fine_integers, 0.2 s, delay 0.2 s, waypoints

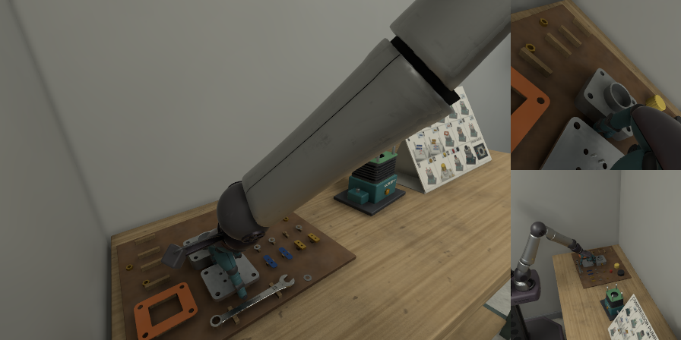R 550 172 31, 1 -7 -100, 100 4 0, 96, tips 15 -10 124, 23 101 126, 6 103 126, -10 40 66, -22 39 59. Base. Camera 177 278 417, 82 -41 -40, -48 -87 -9
55042,17198,3108,21365,22264,-749,9600,1492,-968,12380,2332,10117,12581,624,10295,12581,-1006,3997,6591,-2152,3871,5937,0,0,0

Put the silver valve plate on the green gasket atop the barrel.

54942,17122,2919,21393,22274,-778,9476,1499,-685,12467,2337,10129,12569,633,10182,12586,-1008,3993,6617,-2087,3890,5952,-26,-19,-5
